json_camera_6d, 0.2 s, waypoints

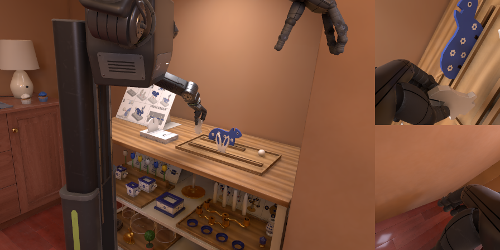R 221 -145 516, -5 95 29, 99 8 -10, 81, tips 13 -10 103, 18 89 104, 3 90 105, -11 90 102, -24 88 86. L 53 -10 1414, -22 87 45, -75 15 -64, 3, tips 12 -31 104, 20 -46 105, 5 -46 105, -9 -35 47, -18 -35 43. Base. Camera 532, 5 -96 -29
{"right": {"position": [0.221, -0.145, 0.516], "rotation": [0.121, -0.285, 0.951, 0.991, 0.084, -0.101], "gripper": 0.081, "thumb": [0.013, -0.010, 0.103], "index": [0.018, 0.089, 0.104], "middle": [0.003, 0.090, 0.105], "ring": [-0.011, 0.090, 0.102], "little": [-0.024, 0.088, 0.086]}, "left": {"position": [0.053, -0.010, 1.414], "rotation": [0.622, 0.480, -0.619, -0.753, 0.146, -0.642], "gripper": 0.003, "thumb": [0.012, -0.031, 0.104], "index": [0.020, -0.046, 0.105], "middle": [0.005, -0.046, 0.105], "ring": [-0.009, -0.035, 0.047], "little": [-0.018, -0.035, 0.043]}, "base": [0.000, 0.000, 0.000]}

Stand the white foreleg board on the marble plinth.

{"right": {"position": [0.220, -0.145, 0.516], "rotation": [0.122, -0.286, 0.950, 0.991, 0.083, -0.102], "gripper": 0.081, "thumb": [0.013, -0.010, 0.103], "index": [0.018, 0.089, 0.104], "middle": [0.003, 0.090, 0.105], "ring": [-0.011, 0.090, 0.102], "little": [-0.024, 0.088, 0.086]}, "left": {"position": [0.038, -0.031, 1.435], "rotation": [0.456, 0.506, -0.733, -0.872, 0.090, -0.480], "gripper": 0.000, "thumb": [0.015, -0.047, 0.098], "index": [0.018, -0.037, 0.102], "middle": [0.004, -0.041, 0.101], "ring": [-0.009, -0.036, 0.047], "little": [-0.018, -0.035, 0.043]}, "base": [0.000, 0.000, 0.000]}
